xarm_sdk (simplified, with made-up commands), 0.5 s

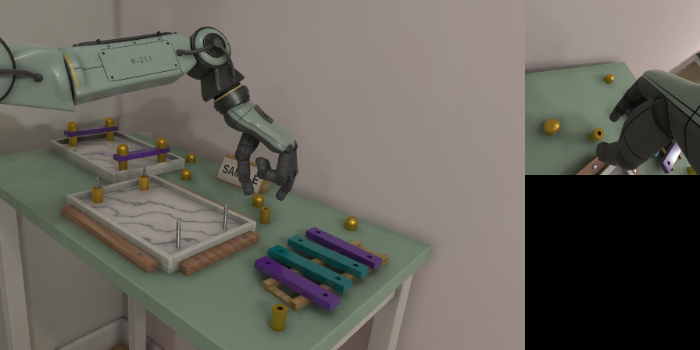R 721 -143 931, -1 1 -100, 57 -82 -1, 24, tips 20 27 148, 19 86 150, 8 52 89, -14 49 80. Camera 153 -648 1228, 70 63 -33, 69 -72 9
arm.set_servo_cartesian([721.0, -143.3, 931.4, -179.5, 0.0, 34.7])
arm.set_gripper_position(174)
arm.move_thumb(19.5, 26.5, 148.2)
arm.move_index(19.4, 86.3, 150.1)
arm.move_middle(8.2, 52.1, 89.1)
arm.move_ring(-13.6, 48.7, 79.9)

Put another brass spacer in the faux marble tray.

arm.set_servo_cartesian([725.4, -147.0, 917.3, -179.9, -0.2, 32.8])
arm.set_gripper_position(172)
arm.move_thumb(19.8, 27.0, 148.2)
arm.move_index(19.7, 85.6, 149.7)
arm.move_middle(8.1, 51.8, 89.2)
arm.move_ring(-13.6, 48.6, 80.0)
